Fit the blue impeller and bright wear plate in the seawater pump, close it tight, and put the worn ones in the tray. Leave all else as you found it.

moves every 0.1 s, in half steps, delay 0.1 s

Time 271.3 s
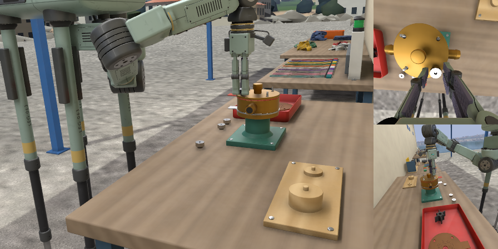C516 R535541496500600500486500401034e457506460

R500500500500380500500e498494502
R500500500500380500500e502504498
R500500500500380500500e500500500
R500500500500380500500e502504498
R500500500500380500500e502500500
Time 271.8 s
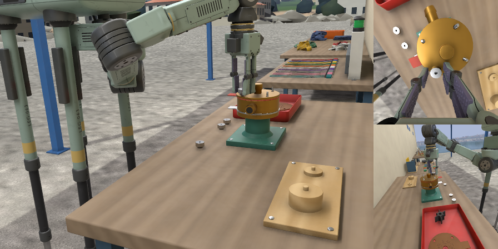C516 R535541496500600500575500434034e457506460

R500500500500380500500e498494502
R500500500500380500500e502502500
R500500500500380500500e500502500
R502500500500378500500e498494502
R500498500500378500500e500500500
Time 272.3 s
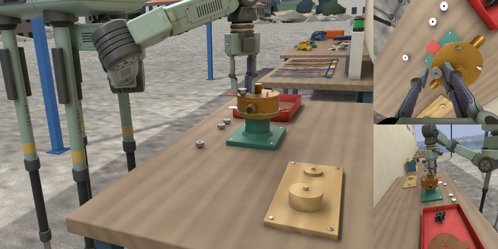C516 R535541496500600500593500538034e457506459

R500500500500378500500e500500500
R500502500500378500500e505512497
R500500500500386500500e500504498
R500500500500426500500e498494502
hold
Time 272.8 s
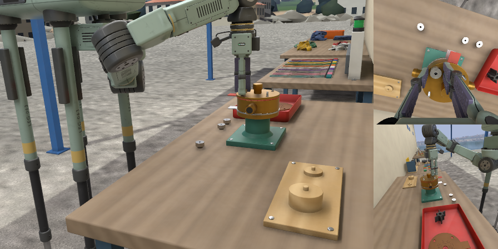C516 R535541496500600500508500600034e457507459

hold
hold
R500500500500512500486
R500500500500528500500
R500500500500564500500
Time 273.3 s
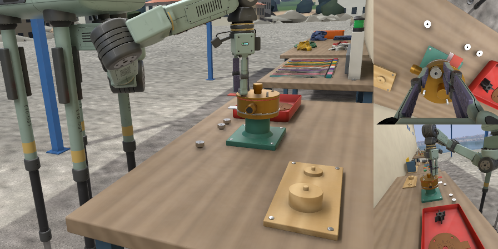C516 R535541496500600500500500600032e457505460

R500500500500600500500e479452519
R498500500500616500500e481456518
R500500500500622500500e490474511
R500500500500620500500e500496502
R500500502500622500500e502506498
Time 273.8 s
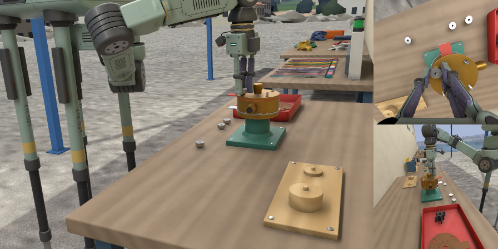C516 R535541496500600500575500566024e453497463

R500500500500624500500e500502500
R500500500500622500500e500500500
R500500500500620500500e501506496
R500500500500620500500e500502498
R500500500500622500500e498496502
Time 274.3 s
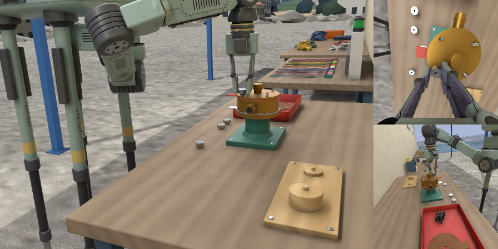C516 R535541496500600500592500462024e453498463

R500500500500624500500e498496502
R500500500500622500500e498496502
R500500500500622500500e498500500
R500500498500622500500e500504498
R500500498500620500500e500500500
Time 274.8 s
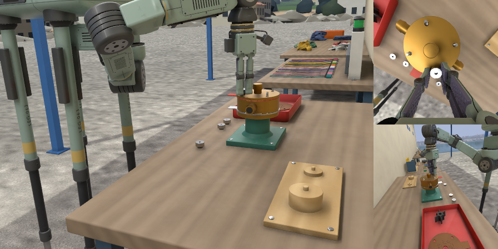C516 R535541497500600500505500400024e453497463

R500500498500622500500e498498502
R500500498500622500500e500504498
R500500498500620500500e500504498
R498500498500624500500e500500500
R498500498500620500500e500502500
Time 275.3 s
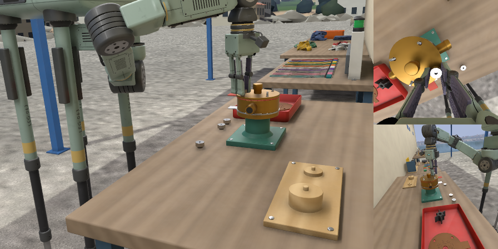C516 R535541497500600500413500451024e453498463

R498500498500622500500e502504498
R498500500500620500500e497492504
R498500500500612500500
R498500500500572500500e490474513
R498500500500528502500
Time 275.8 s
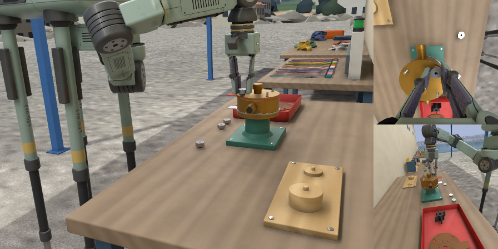C516 R536541496501600500416500555024e452495464

hold
hold
R498500500500488500510
R498500500500470500500
R498500500500434500500
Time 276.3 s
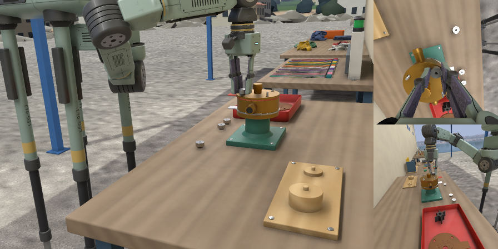C516 R535541496501600500420500560028e452495464

R500500500500400502500
R502500500500382500500e527558478
R502500500500380500500e523552481
R500502500500378500500e511524492
R500500500500376500500e500504498
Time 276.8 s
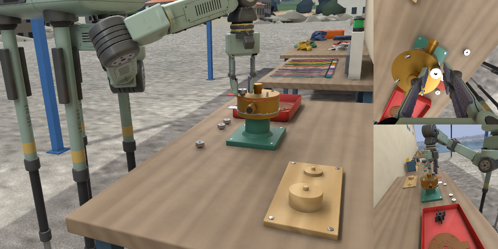C516 R535541496500600500402500482034e456505460

R500500500498378500500e500500500
R500500500498382500500e500496502
R500500502500380500500e500500500
R500500500500380500500e500500500
R500500500500380500500e498496502
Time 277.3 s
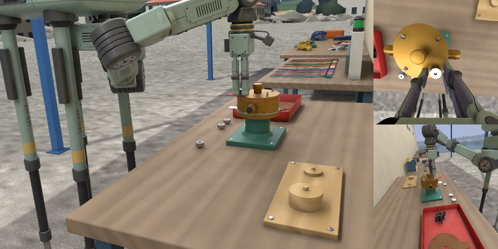C516 R535541496500600500474500403034e457506459

R500500500500378500500e500500500
R500500500500378500500e502504498
R500500500500376500500e498494502
R500500500500380500500e502500500
R498500500500378500500e502502500
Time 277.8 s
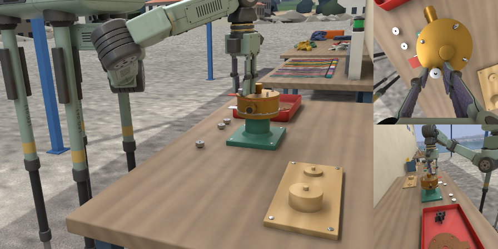C516 R535541496500600500575500434034e457506460

R500500500500382500500e502502500
R500500500500382500500e502502500
R500500500500378500500e500496502
R500500500500378500500e502500500
R500500500500380500500e502502498
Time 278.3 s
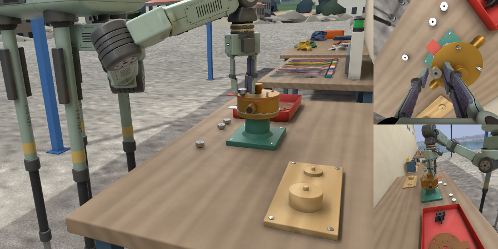C516 R535541496500600500592500539034e457506460

R500500500500376500500e498494502
R500500500500380500500e504506499
R500500500500386500500e509516495
R502500500500428500500
R500500500498472500500
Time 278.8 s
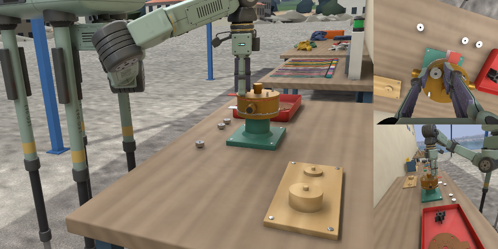C516 R535541496500600500509500600034e458508459

hold
R500500500500500500500
hold
R500500500500502500478
R498500500500512500500e493490503
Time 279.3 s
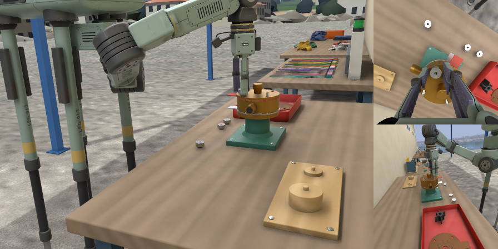C516 R535541496500600500497500600034e458508459

R498500500500528500500
R500500500500560500500
R502500500500592500500
R500500500500610500500e477446521
R500500500500612500500e482462516
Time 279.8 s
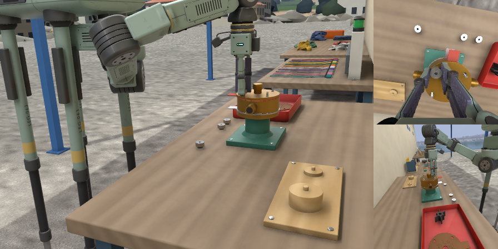C516 R535541496500600500538500593024e456503461

R500500500500614500500e491480509
R500500500500612500500e498500500
R500500500500612500500e498498500
R500500500500614500500e498500500
R500500500500612500500e503508496
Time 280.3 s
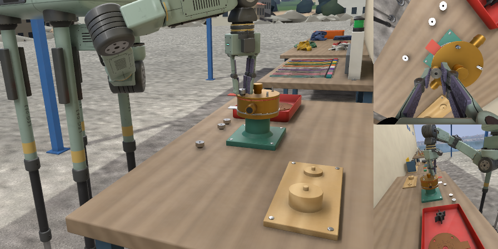C516 R535541496500600500599500516023e453497463

R500500500500612500500e500504498
R500500500498612500500e500498500
R500500500498614500500e500500500
R500500498500614500500e498496502
R500500498500608500500e498502500
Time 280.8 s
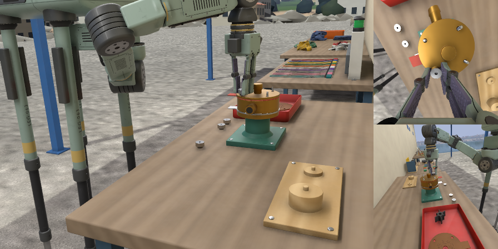C516 R535541497500600500556500417023e453498463

R500500498498578500500e500502498
R500500498498548500500
R500500498500534500500
R500500498500532500500e498502500
R498500498498532500500e505516495
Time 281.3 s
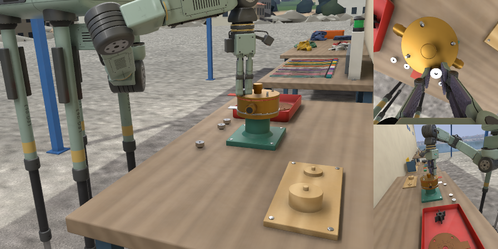C516 R535541497500600500502500400023e453497463

R498500498498532500500
R498500498500530500500
R498500498500532500500
R498500498498532500500
R498500498500530500500e500502498
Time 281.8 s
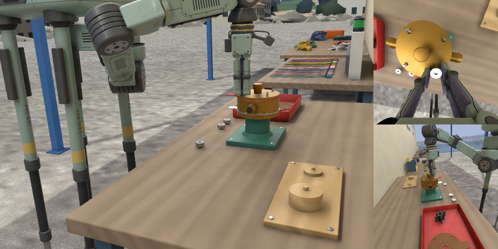C516 R535541497500600500476500403023e453497463

R498500498500530500500e507518491
R498500498500532500500
R498500498500532500500
R498500498500530500500e497492504
R498500498500530500500e502506498
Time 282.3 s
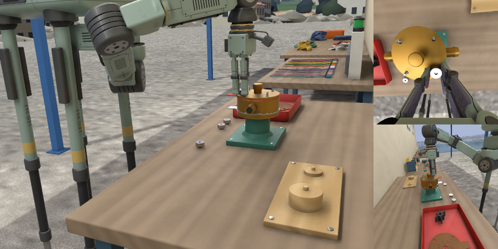C516 R535541497500600500449500414023e453497463

R498500498500532500500e507516493
R498500498500532500500
R498500498500530500500
R498500498500532500500
R498500498500532500500e495492505
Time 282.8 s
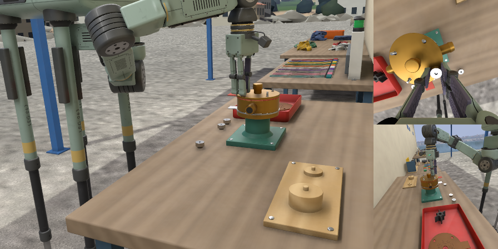C516 R535541496500600500424500435023e453497463

R498500498500532500500e502506498
R498500500500530500500e505516493
R498500500500530500500
R498500500500532500500
R498500498500532500500
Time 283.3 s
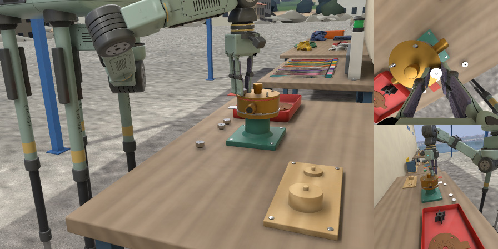C516 R536541496500600500410500456023e454498462

R498500500500532500500e495492503
R498500500500532500500e503508496
R498500500500532500500e505516493
R498500500500532500500
R498500500500530500500
